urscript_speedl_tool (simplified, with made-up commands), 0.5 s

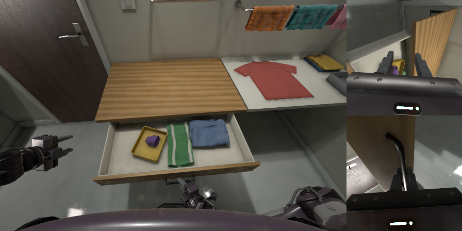R 34 751 173, -49 50 72, 5 84 -54, 10. L -426 526 265, 8 71 70, 8 -71 70, 45. Base. Head 0 52. Camera 1445, 0 79 62, 100 0 0

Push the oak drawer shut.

right: speedl(in_tool([0.017, -0.028, 0.039, 0.00, 0.00, 0.00]), a=5)
right: rq_move(255)
left: speedl(in_tool([0.000, -0.001, -0.002, 0.00, 0.00, 0.00]), a=5)
left: rq_move(150)
set_base([-0.001, 0.000, -0.002])
set_head([0.00, 0.00])
